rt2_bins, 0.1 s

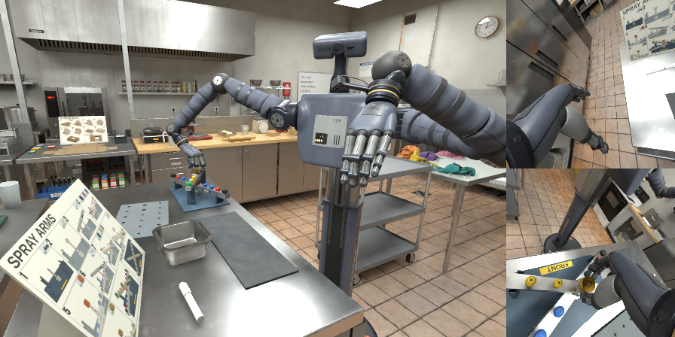R 236 -604 1038, 0 1 -100, -22 98 1, 32, tips 15 23 125, 24 70 125, 6 69 125, -10 40 66, -22 39 59. L 563 237 1248, 0 0 -100, -100 0 0, 96, tips 15 12 123, 21 -106 124, 4 -106 125, -13 -107 122, -28 -104 102. Base. Camera 1100 383 1392, -77 -58 -26, -60 80 1

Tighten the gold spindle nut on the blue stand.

0 128 128 128 128 128 123 184 129 134 126 128 125 127 128 125 127 128 128 128 128 128 127 128 128 128 128 128 128 0 128 128 128 128 128 128 128 128 128 128 128 128 128 128 128 128 128 128
